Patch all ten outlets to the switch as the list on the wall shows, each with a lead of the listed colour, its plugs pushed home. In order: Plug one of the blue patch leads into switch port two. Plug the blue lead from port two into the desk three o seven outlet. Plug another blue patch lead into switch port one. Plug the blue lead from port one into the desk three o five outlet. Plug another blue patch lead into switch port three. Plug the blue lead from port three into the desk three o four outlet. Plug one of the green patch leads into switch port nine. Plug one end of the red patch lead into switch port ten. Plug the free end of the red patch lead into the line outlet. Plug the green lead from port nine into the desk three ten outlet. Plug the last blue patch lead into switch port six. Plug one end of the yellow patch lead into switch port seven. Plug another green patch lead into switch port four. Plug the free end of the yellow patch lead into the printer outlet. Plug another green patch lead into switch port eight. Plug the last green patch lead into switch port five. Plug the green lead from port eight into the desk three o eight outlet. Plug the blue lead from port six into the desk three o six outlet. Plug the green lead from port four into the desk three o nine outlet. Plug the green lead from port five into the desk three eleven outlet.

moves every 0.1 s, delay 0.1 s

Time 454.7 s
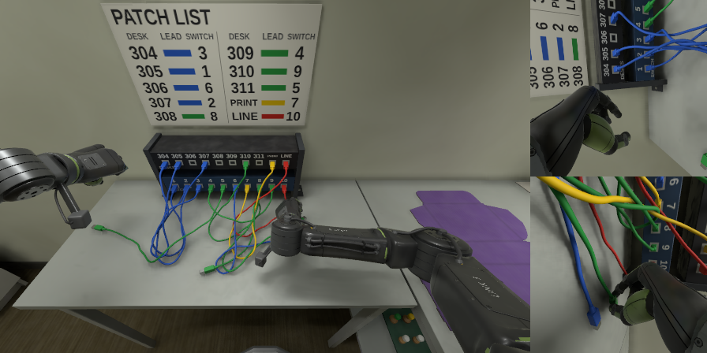C542 R526626343562571534452500588001t514535624i520558626m506544565r490541558l478540553e584592298 L394587343443571542440500420016t515475624i515431625m506457574r490460566l478461559e367552240 E500542

R501448491500499500500e500479511
R501448490500499500500e498479511
R500449490500498500500m500501499r500501499l500501499e496478511
R497450491500496500500e494473512
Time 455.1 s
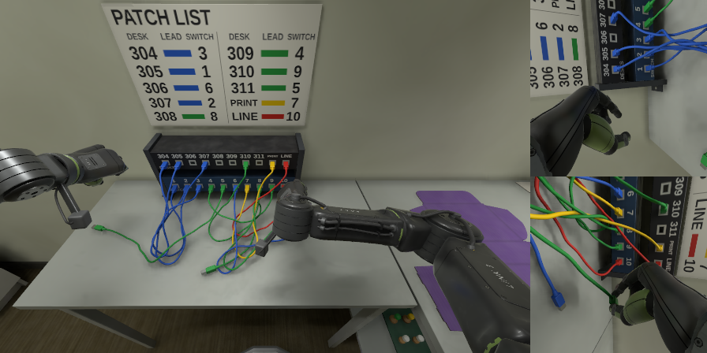C542 R526606340561571535450500587001t514535624i520558626m506544564r490542557l478541551e583583303 L394588343443571542440500420016t515475624i515431625m506457574r490460566l478461559e367552240 E500542

R490454493500494500500e492463514
R478466497500489500500e491458514
R469479501499484500500e489471510
R465488504499483500500e487487507
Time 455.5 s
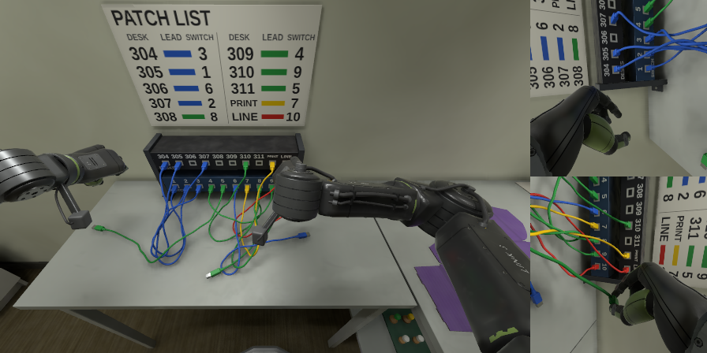C542 R518589338555571543439500579001t514535624i520558626m506544563r490543556l478542551e579568308 L394588343443571542440500420016t515475624i515431625m506457574r490460566l478461559e367552240 E500542

R465493505500483501500
R465496505500482501500
R464496506499482501500
R465496506499482501500
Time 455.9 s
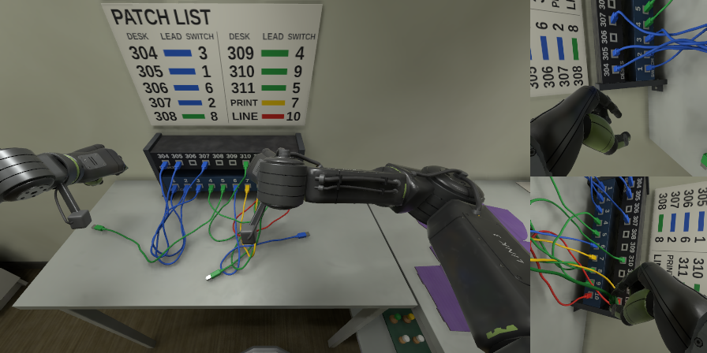C542 R501586341542572556420500560001t514535624i520558626m506544563r490543556l478542551e573566310 L394587343443571542440500420016t515475624i515431625m506457574r490460566l478461559e367552240 E500542

R465496505500482501500
R465497505500482501500
R465497506500482501500
R465497506500483501500
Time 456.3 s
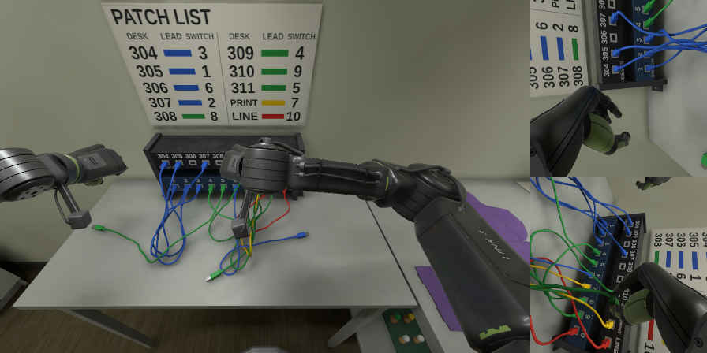C542 R482585345523573565406500533001t513535624i520558626m506544563r490543556l478542551e567566311 L394587343443571542440500420016t515475624i515431625m506457574r490460566l478461559e367552240 E500542

R466498507500483501500
R466499508499482501500
R470502511499483501500
R480508516500488501500e490500501
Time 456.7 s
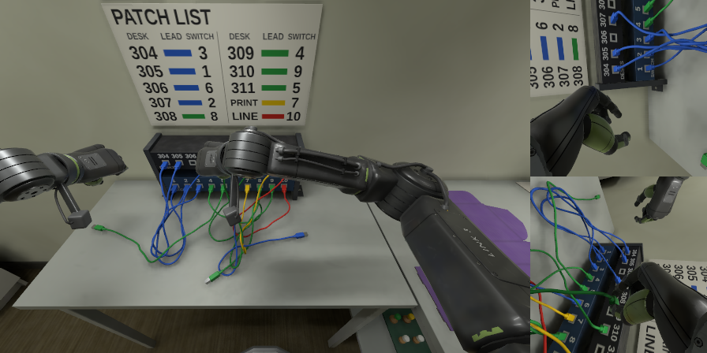C542 R468585348507573568401500510001t513535624i520558626m506544563r490543556l478542551e561566312 L394587343443571542440500420016t515475624i515431625m506457574r490460566l478461559e367552240 E500542

R491514520500492500500
R498515522500495500500
R501513518500497501500
R502507509
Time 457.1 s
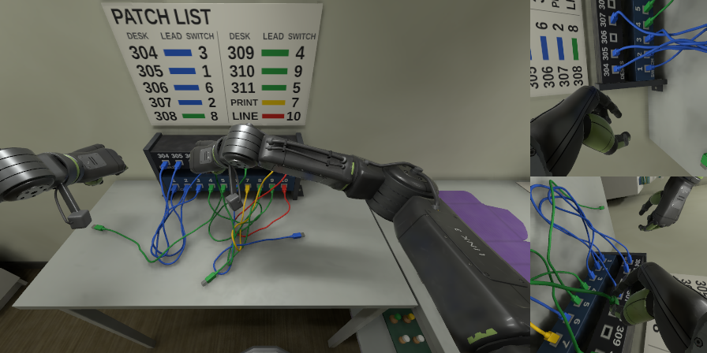C542 R463591357500574568400500499001t513535624i520558626m506544563r490543556l478542551e560568311 L394587343443571542440500420016t515475624i515431625m506457574r490460566l478461559e367552240 E500542

R502501502
hold
hold
R501499499500503505500
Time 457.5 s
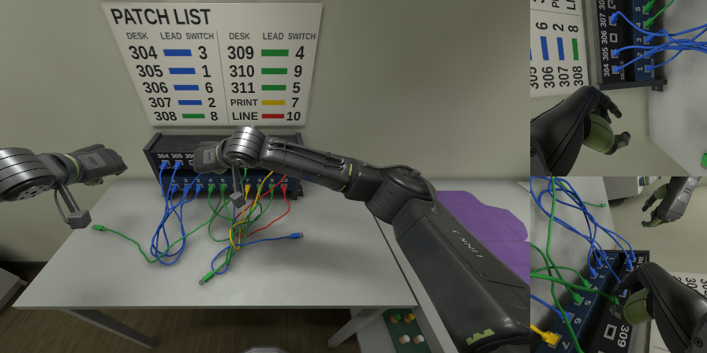C542 R463592359499574568400500498001t513535624i520558626m506544563r490543556l478542551e560568311 L394587343443571542440500420016t515475624i515431625m506457574r490460566l478461559e367552240 E500542

R502499500500506511500
R503500500500508513500
R503499499500508513500
R501499499500507513500
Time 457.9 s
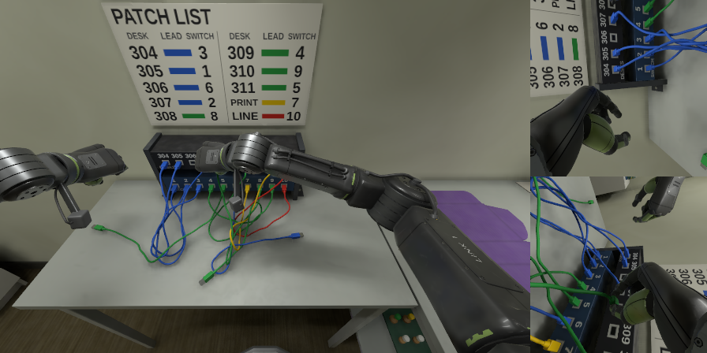C542 R464593359494573568402484508001t513535624i520558626m506544563r490543556l478542551e563576310 L394587343443571542440500420016t515475624i515431625m506457574r490460566l478461559e367552240 E500542

R501499500500507513500
R502500500500508512500
R502500499501507511500t506520493
R502499499501504507500
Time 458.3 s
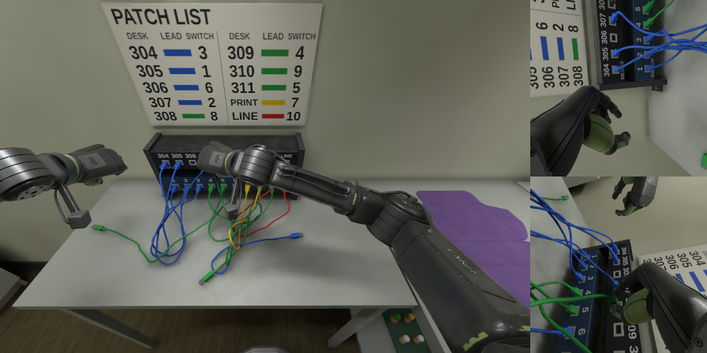C542 R464593359488572568408466519001t513535624i520557626m506544563r490543556l478542551e564586306 L394587343443571542440500420016t515475624i515431625m506457574r490460566l478461559e367552240 E500542

hold
hold
R501499499500500500500
hold
R500500502t505519494i499483493
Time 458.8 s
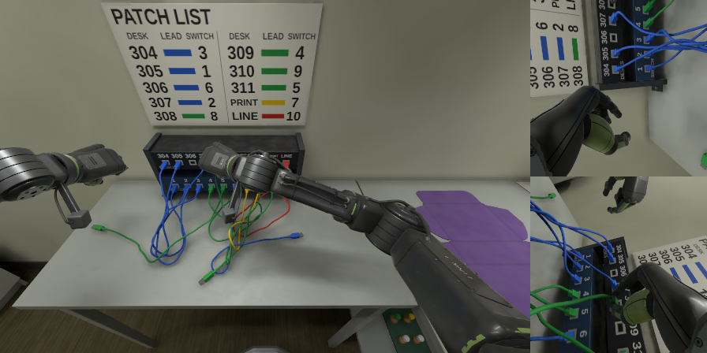C542 R464593359486571569410462520001t513535624i520558626m506544563r490543556l478542551e564587306 L394587343443571542440500420016t515475624i515431625m506457574r490460566l478461559e367552240 E500542

R500500504
R500499504t505518494i499484494
R501498504
R501498504i503485494
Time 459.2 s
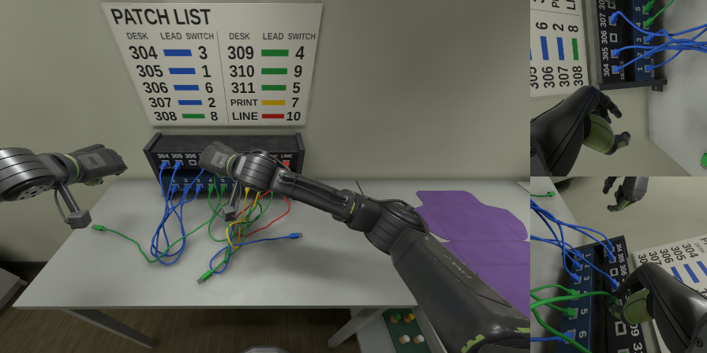C542 R463593361486571569410463520002t515534625i516558625m506544563r490543556l478542551e563586306 L394587343443571542440500420016t515475624i515431625m506457574r490460566l478461559e367552240 E500542

R502499503t502518494m500501500
R502499503
Rt499518493
hold
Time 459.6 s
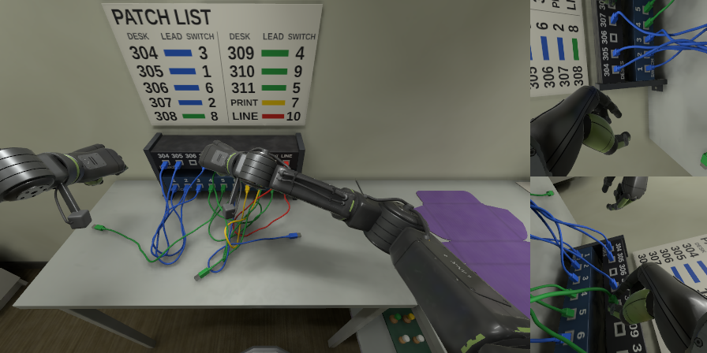C542 R463593362486571569410462520002t517534625i517557625m506545563r490543556l478542551e563586307 L394587343443571542440500420016t515475624i515431625m506457574r490460566l478461559e367552241 E500542

hold
Rt498518494
hold
R503500500
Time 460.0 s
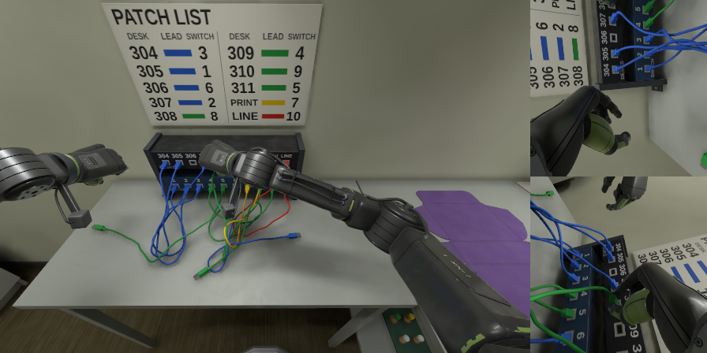C542 R463593362486571569410462520002t516534624i517558625m506545563r490543556l478542551e563586307 L394587343443571542440500420016t515475624i515431625m506457574r490460566l478461559e367552241 E500542

R503500498
R502499495t498517494
R501499492
R501499493
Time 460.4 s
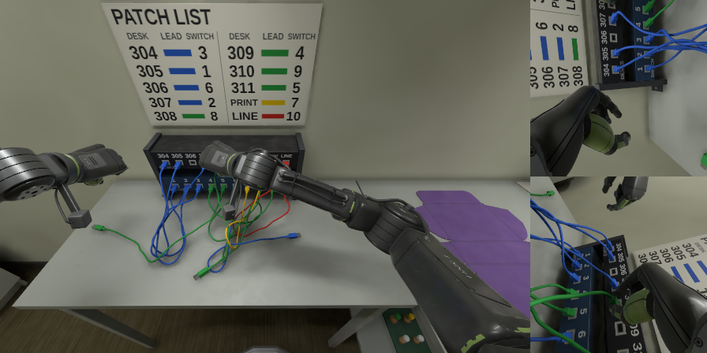C542 R463593360486571569410462520002t511535624i517558625m506545563r490543556l478542551e564587306 L394587343443571542440500420016t515475624i515431625m506457574r490460566l478461559e367552240 E500542

hold
R501498498
Rt505517495
hold
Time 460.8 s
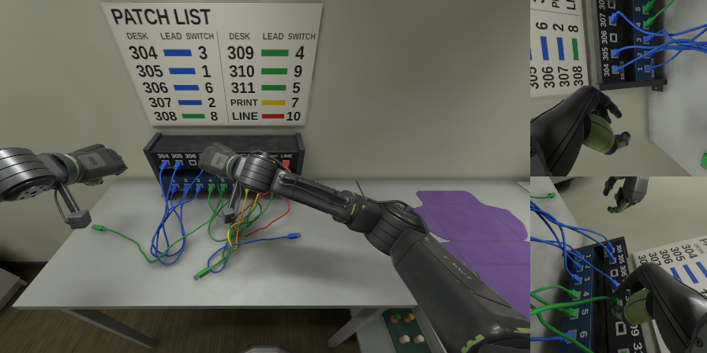C542 R464593359486571569410462520001t510535624i517558625m506545563r490543556l478542551e564587306 L394587343443571542440500420016t515475624i515431625m506457574r490460566l478461559e367552240 E500542

R501499499
R501499499500501500500
R500499501497504502500
R499499503495506504500
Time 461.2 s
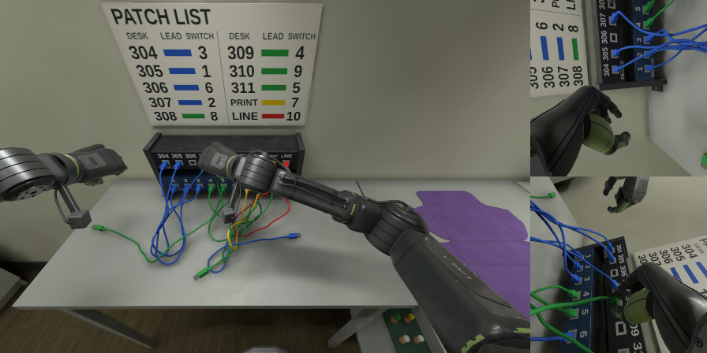C542 R463593360487572568411462523001t510535624i518558625m506545563r490543556l478542551e563587306 L394587343443571542440500420016t515475624i515431625m506457574r490460566l478461559e367552240 E500542

R500499504496505503500
R501499504
R501499504
R501499504t506517494
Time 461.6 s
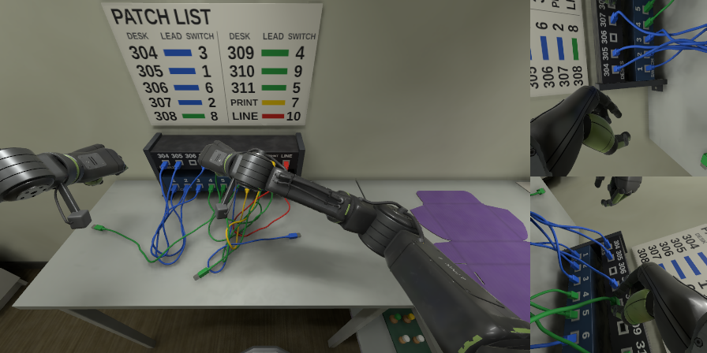C542 R463593362488574566413461529001t510535624i518558625m506545563r490543556l478542551e561588306 L394587343443571542440500420016t515475624i515431625m506457574r490460566l478461559e367552240 E500542

hold
R502499502
hold
hold
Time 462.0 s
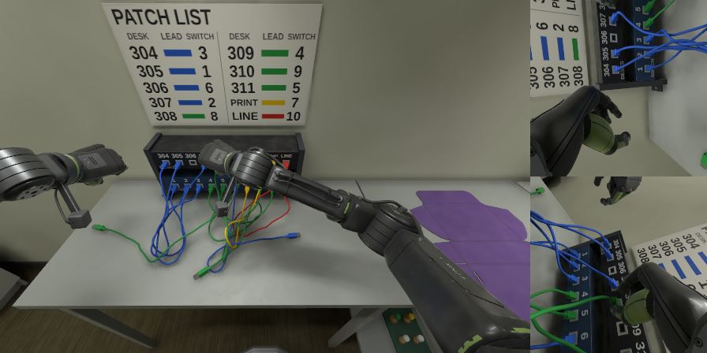C542 R463593362488574566413461528002t511535624i518557625m506545563r490543556l478542551e561587306 L394587343443571542440500420016t515475624i515431625m506457574r490460566l478461559e367552241 E500542

R503499503t505520493i502483493
R503499504
R503499505i501483493
R503499506
hold
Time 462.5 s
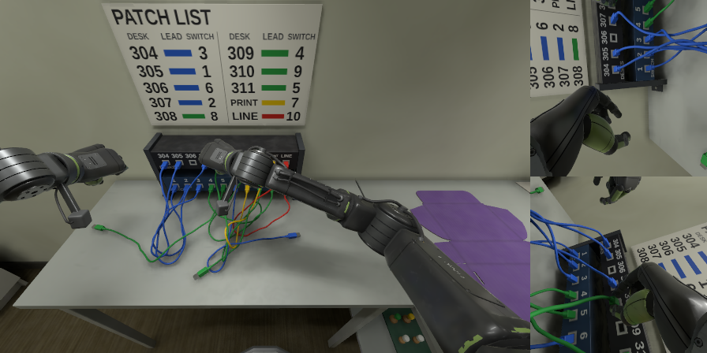C542 R463593363488574566413461528002t512535624i518557625m506545563r490543556l478542551e561587306 L394587343443571542440500420016t515475624i515431625m506457574r490460566l478461559e367552241 E500542

hold
hold
R502499501t502511497i500491497
R501499498t501500500i501500500
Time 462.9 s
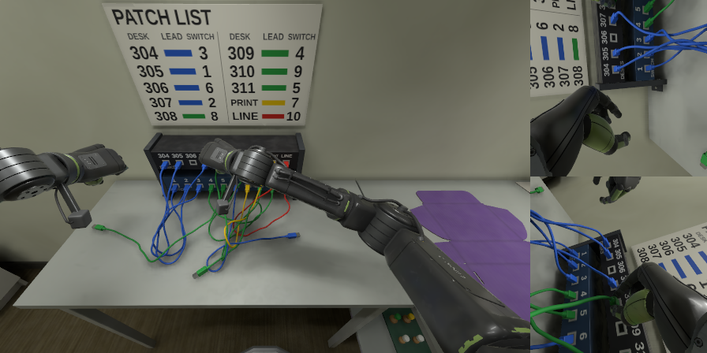C542 R463593363488574566413461528002t512535624i517557625m506545563r490543556l478542551e561587307 L394587343443571542440500420016t515475624i515431625m506457574r490460566l478461559e367552241 E500542

Rt500498500i500502500
R501499498501499499500t501496500i500503500
R501499495503496494500
R501499491505493488500i500502500
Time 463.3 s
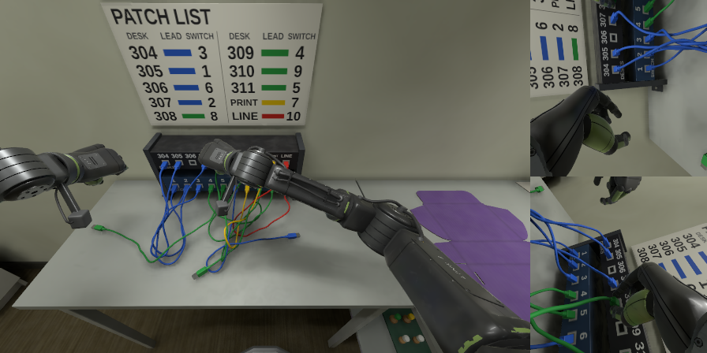C542 R463593362489574567411462527007t511531624i517560625m506545563r490543556l478542551e561586306 L394587343443571542440500420016t515475624i515431625m506457574r490460566l478461559e367552240 E500542

R501499490506491486500i500501500
R501500490505491487500t502500500i499501500m500498503r500500503l501498504e503480506
R502500493503495492500m500498507r500499504l500499503
R502499497501498497500t503501500i499501500m500499507r500498507l501498506
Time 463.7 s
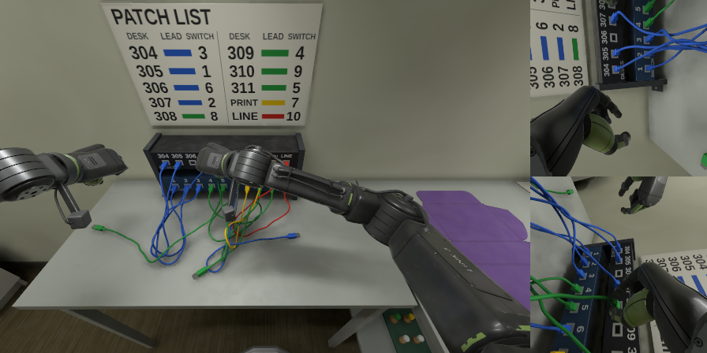C542 R463594359494569572403479513007t513530624i516562625m506544566r490542558l478540553e562580309 L394588343443571542440500420016t515475624i515431625m506457574r490460566l478461559e367552240 E500542

Ri499501500m500500504r500499504
Rm500500502r500500504l500500503
Rt501505500i500496500m500500505r500499504l500500503
Rr500499503
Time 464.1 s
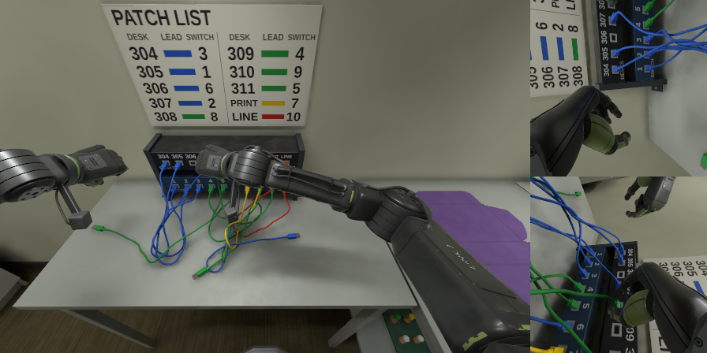C542 R464594359494570572403480512007t515531624i516563625m506543570r490541563l478540557e563579309 L394588343443571542440500420016t515475624i515431625m506457574r490460566l478461559e367552240 E500542

Rt500505500i500495500
Rt500505500i500495500m500500501
Rt500499500i500497500
Rt501508497i501492497m500500499r500500499
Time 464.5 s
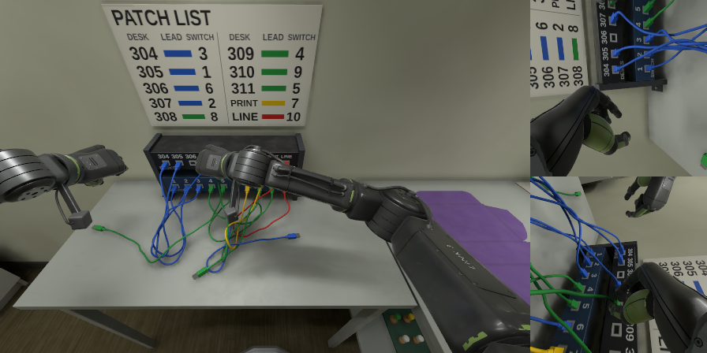C542 R464594359494570572403480512001t515535625i516558626m506543575r490540566l478539559e563579309 L394588343443571542440500420016t515475624i515431625m506457574r490460566l478461559e367552240 E500542

Rt502519493i503482493m500500497r500500497l501500497
Rt503526490i505477489
Rt503523491i504480491m500500497r500500497
Rm500500497r500500497l501500498
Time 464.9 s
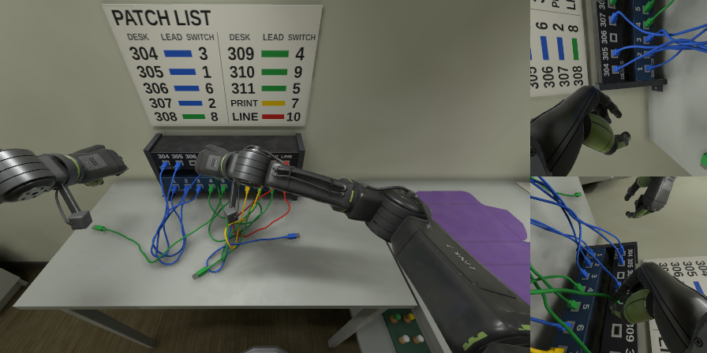C542 R463594359494570571403480512000t514539623i516555625m506544572r490540563l479539557e563579309 L394588343443571542440500420016t515475624i515431625m506457574r490460566l478461559e367552240 E500542

Rm500500497l500500498
Rm500500497r500500497l500500498
Rm500500497r500500497l500500498
R502499501t504522490i505477489m500500497l500501498
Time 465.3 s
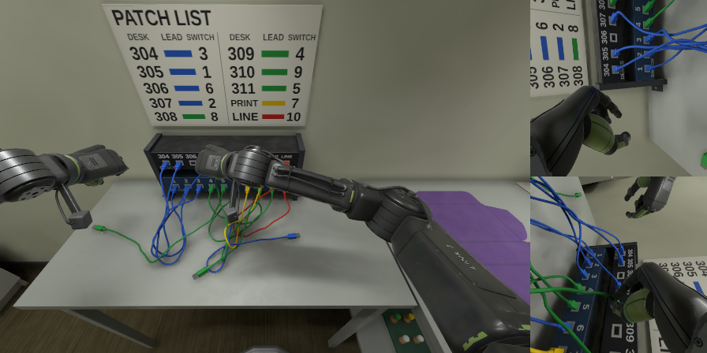C542 R463594359494570571403480512000t514540623i516555625m506544568r490540560l479539554e563579309 L394588343443571542440500420016t515475624i515431625m506457574r490460566l478461559e367552240 E500542

R502498503t504524489i505476488m500500497r500501498l500501498
R502498506i505475488m500500497l500501498
R502498509m500500497r499501498
R504498511
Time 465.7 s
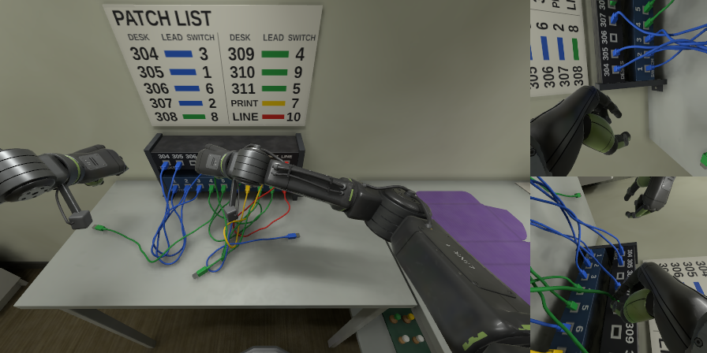C542 R463594360494570571403479511000t515540623i517554625m507544564r490541557l478541552e562579310 L394588344443571542440500420016t515475624i515431625m506457574r490460566l478461559e367552241 E500542

R505498512
R504498512m500501499r500502499l500501499
R504499512
R504499512
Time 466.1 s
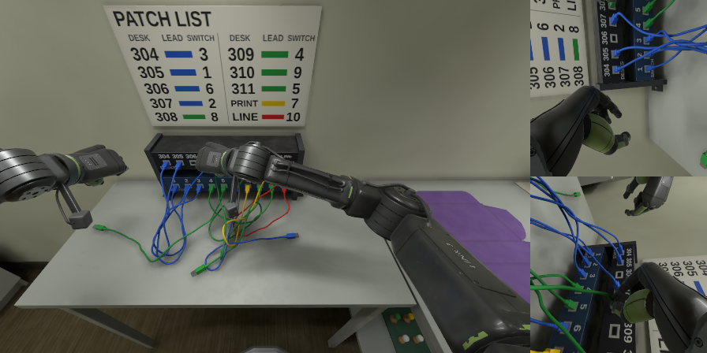C542 R463593361493570571403480511000t515539624i517553625m507545563r490542556l478542551e562578310 L394587344443571543440501420016t515475624i515431625m506457574r490460566l478461559e367552242 E500542

hold
hold
hold
R502499505t503522491i503480490m500500501r500500501l500500501
R501499499t502508496i501493496m500498503r500500503l500500503
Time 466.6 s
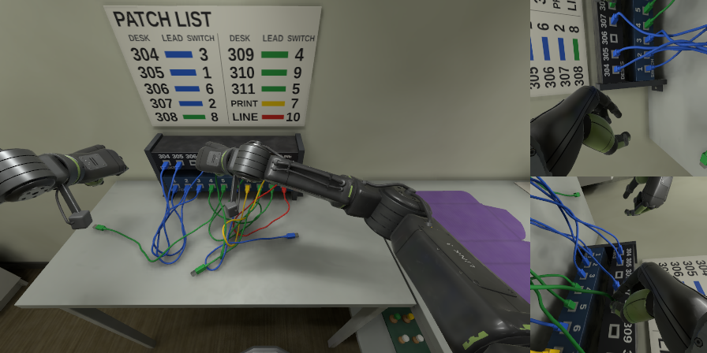C542 R463593361493570571403480511000t515539624i517554625m507545563r490543556l478542551e562578310 L394588344443571543440501420016t515475624i515431625m506457574r490460566l478461559e367552242 E500542

R500499498t500492500i498508500m500500506r500498508l501498506
R501497496500501500500t500486501i497514501m500499506r500499506l501498507
R504486483500505500500t500485501i497516501m500500505
R508476471499509499500t500490501i498512501r500500502l500499503
